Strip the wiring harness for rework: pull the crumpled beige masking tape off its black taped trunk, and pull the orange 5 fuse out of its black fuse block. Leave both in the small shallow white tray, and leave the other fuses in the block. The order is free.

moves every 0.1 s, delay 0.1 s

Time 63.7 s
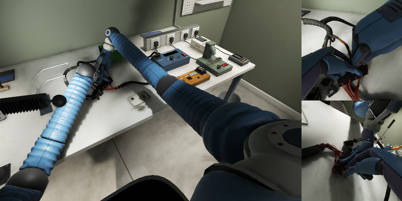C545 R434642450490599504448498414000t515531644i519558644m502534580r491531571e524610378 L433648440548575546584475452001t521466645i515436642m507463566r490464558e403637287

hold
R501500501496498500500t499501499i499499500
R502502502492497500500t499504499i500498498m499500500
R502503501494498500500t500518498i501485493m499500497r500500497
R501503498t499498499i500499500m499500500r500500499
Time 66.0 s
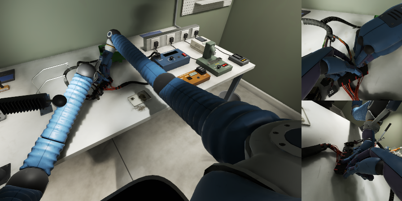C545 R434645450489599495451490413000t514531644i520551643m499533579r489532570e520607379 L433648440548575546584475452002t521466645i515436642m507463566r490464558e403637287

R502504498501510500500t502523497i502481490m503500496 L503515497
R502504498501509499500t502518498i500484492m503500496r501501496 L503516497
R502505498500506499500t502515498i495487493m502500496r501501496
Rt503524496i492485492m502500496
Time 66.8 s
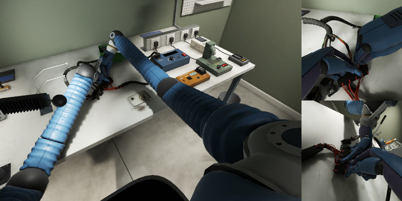C545 R434645451488599497439490422000t512537643i515548640m505534574r491534562e524612378 L434648440548575546584475452002t522467645i515437642m507463566r490464558e403637287

Rt501509499i503490496r500501497
Rt499504500i499496499m502500496
Rt499502500i498498500r501500500
Rt499503500i499497499r500499501
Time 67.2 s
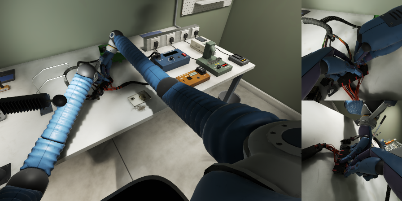C545 R434645451488599497439490421000t513536644i517548640m506533573r491535558e524611378 L434648440548575546584475452002t522467645i515437642m507463566r490464558e403637287

R502501498t499502500i500498499m500500498r500500501 L501513498
R502496498t500501500i501499500m500500499r499500499 L501510498
R502493498t500499500i501500500m499500500 L501507498499499500500
R500490499500499500500i501500500m500500499 L502505498500499502500
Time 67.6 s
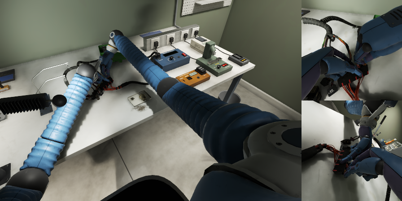C545 R435645450489599496439490421000t513535644i516550641m506533574r491535559e524612378 L434648439548575545584475452002t522467645i515437642m507463566r490464558e403637287

R499490499500498500500t499499500i501501499m500500499 L504503497502499504500
R501491498500496500500t499496500i499503500m501500502r501499504 L505503496504500508500
R504493496500495501500t500495500i499503501m501500503r501497507 L506504495505500511500e498503496
R506494496499495501500r501496508 L507504495506500512500
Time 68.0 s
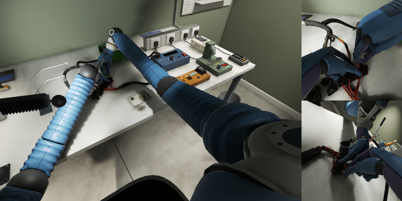C545 R435642450489599496442490420000t515534644i517551640m505533574r490535558e524610378 L434648439543576548585482451002t521467645i514437642m507463567r490464558e402638285

R506496496499496500500i499501501m501500503r500499507e501493504 L507504495506500511500
R505498497499496500500t499497500r500500506e503491504 L506506496505500509500
R504498497500497501500r500500504e502493505 L505508496503500506500
R502499497500498501500i499500500e501494504 L504512497501499503500
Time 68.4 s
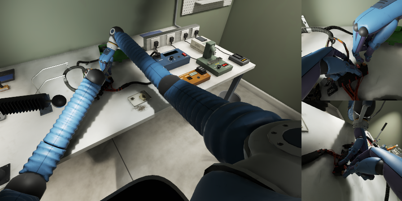C545 R438641449488599494447489416000t516532644i516554642m506532577r491532568e527609379 L436648438531578554587500450002t521466645i514437642m507462568r490464558e401639283

R501500498500499500500e500494503 L503515498
R500500499 L503517498
L503519498
hold
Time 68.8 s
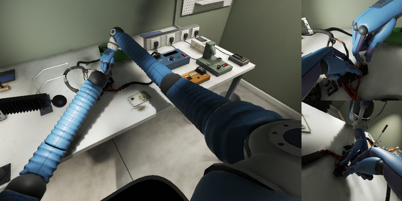C545 R438641449488599494449488415000t517532644i515554642m506532577r491531570e528608380 L436648438529578556587504450002t522466645i514436642m507462568r490464558e401640284

hold
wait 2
R499500499
R499500500 L504519498
hold
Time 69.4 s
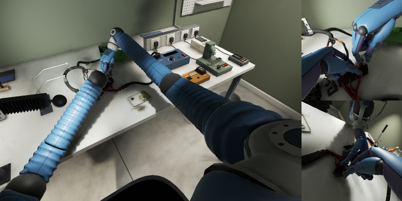C545 R438641449488599494449488415000t517532644i515554642m506532577r491531570e528608380 L436648438528578555586504450002t522466645i515436642m507462568r490464558e401639284

hold
hold
R498501499503495499500
R496503499505490498500
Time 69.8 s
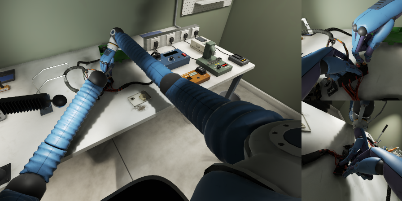C545 R438642449488599494449489414000t517532644i515554642m506532577r491531570e528608380 L436648438528578555586504450002t522466645i515436642m507462568r490464558e401639284

R497504498504492498500
R500505498502497499500
R502505498
R502504499
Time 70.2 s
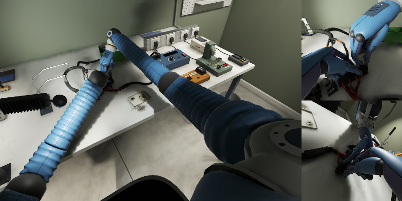C545 R437644449490599498457494410000t517532644i515554642m506532577r491531570e526607381 L436648438528578555586504450002t522466645i515436642m507462568r490464558e401639284

R501502499
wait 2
R500503499t498502500m500503504
R501505499t498505499
Rt499508500i501494498m500502503
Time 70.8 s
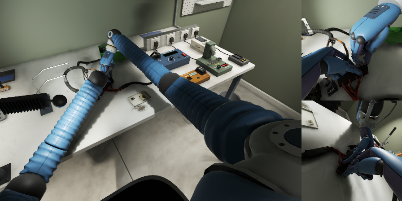C545 R438645449490599498457494410000t517532644i515553642m506532577r491531570e526607381 L436648438528578555586504450002t522466645i515436642m507462568r490464558e401639284

R501506498t500527496i503477489m500502500r500501497
Rt502544489i506463477m500501497r500500496
R500505499t504551485i509459473m500500496r500500496
Rt504551485i509457472m500500496r500501496
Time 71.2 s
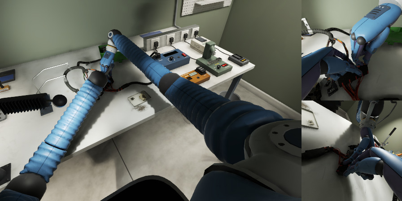C545 R438645449489599498457493410000t516536644i514553641m506533576r491532568e526607381 L436648439528578555586504450002t522465645i515436642m507462568r490464558e401639284

Rt504549485i509456471m501500496r500501496
Ri509455470
Rm501500496r500501497
Rr500501497
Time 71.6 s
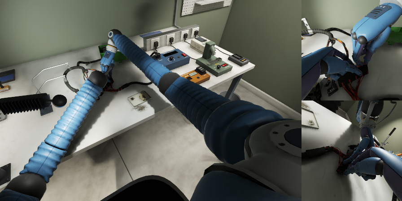C545 R438645449489599497458493410000t516541645i514556642m507533574r491533563e526607381 L436648438528578555586504450002t522465645i515436642m507462568r490464558e401639284

hold
Rt502535490i507463480m500500497r500500498
R499504497t500512498i502486495m500500499r500500501
R498502498t500501500i500499500m500499500 L504520498
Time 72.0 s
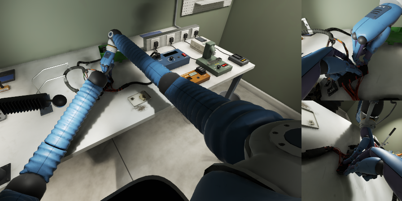C545 R438645449489599497458493410000t516539645i514555642m507533574r491534560e526607381 L436648438528578555586504450002t522465645i515436642m507462568r490464558e401639284

R498501499499500496500 L504521498
R499501499498500493500m500500499 L504522498
R499501498498501494500m500501499 L504523498
R499502497i500499500
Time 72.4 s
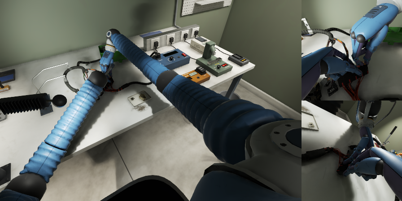C545 R438645449495600495457494410000t517537645i514555642m506532575r491534561e524605381 L436648438528579555586504450002t522466645i515436642m507462568r490464558e401640284

R500502498t500506500
Rt500507500
Rt500507500
Rt500508499
Rt499499499i502494498m500502505r500498509
R499499498t499506498i502487495m500503501r500498506
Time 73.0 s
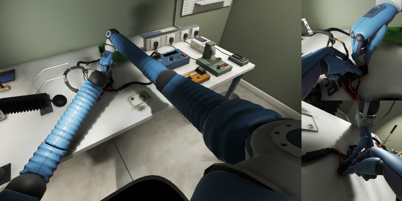C545 R438645449496600495456494410000t516537645i514556642m506532575r491534561e523604381 L436648438528579555586505449002t522465645i515436642m507462568r490464558e401640284

R499496498t500514498i503481492m501502498r500500501e501493504
R500496499t500511499i502485494m501500496r500501496e502491505
R501496500t500508499i502488496m501500496e501493504
R501500499t499504499i501493498m500500496r500501497e500497501
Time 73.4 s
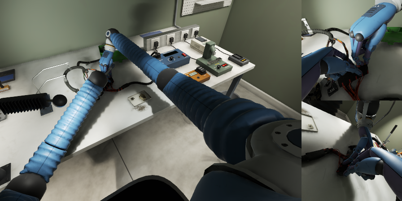C545 R438644449497600495457494410000t516536644i515552641m507533575r491533565e524602382 L436648438528579555586505449002t522465645i515436642m507462568r490464558e401640284

R502503499t499502499i500495499r500501497
R503504499t499501500i500497499r500501497
R503505499t499500500i500498499m501501497r500501499
Rm501502498r500500502
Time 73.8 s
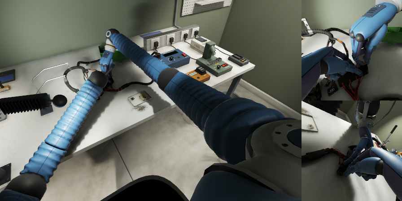C545 R438645449496600495457494410000t515535644i515553642m506533574r491534561e525602383 L436649439528579555586505449002t522465645i515436642m507462568r490464558e401640284

Rt500499500i500499500m500502499r500499503
R501503499m500502501r500499504
Rr500499503
Rt501504500i501496499m500501502r500499503
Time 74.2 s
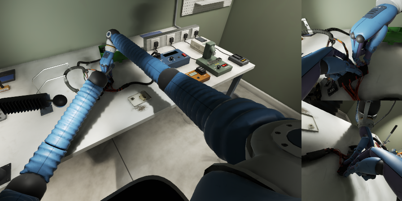C545 R439645449496600495457494410000t515534644i515553642m506534574r491533564e525603383 L436649439528579555586505449002t522465645i515436642m507462568r490464558e401640284

R502504499t502520498i503483492m500501501r500499501 L504524498
R502505499t503538492i505468482m501501498r500500498 L504525498
R502505499t505551485i507459472m501500496r500501496 L504526498
hold
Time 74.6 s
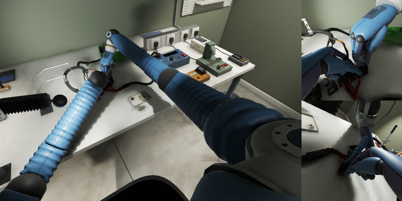C545 R438645449496600495457494410000t515536644i516552641m506534575r491532566e525603383 L436649439528579555586505449002t523466645i515436642m507461568r490464558e401640284

Rt506550484i507458472m500500496r500501497 L504527498
Rt507548485i508457472r500501497
Rr500501497
hold
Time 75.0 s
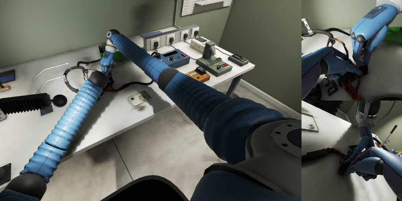C545 R439645449496600495456494410000t514539644i515553641m506534573r491534560e525602383 L436649439528579555586505449002t523465645i515436642m507461568r490464558e401640284

Ri508456471m501500496r500502498
hold
R500502498
R495487500
R490473502
R491473502
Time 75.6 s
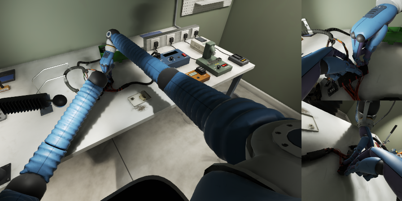C545 R438644449497600495456494410000t515540644i515553642m506534572r491536558e524602383 L436649438528579555586505449002t523465645i515436642m507461568r490464558e401640284

Rt504545483i508457472m500500496
hold
hold
R500499500t504546484i509454471m501501496 L505527498
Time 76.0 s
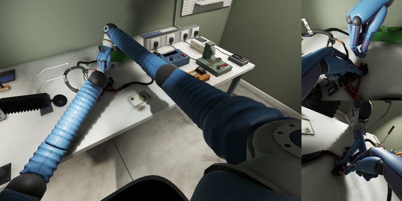C545 R436638450496600495457494410000t516544643i515552641m506535570r491536558e522598384 L436649439528579555586505449002t523465645i515436642m507461568r490464558e401639284

Ri509454470
L500499500500500500500
R500500499t505543482m500501497
Ri510453469 L501501500
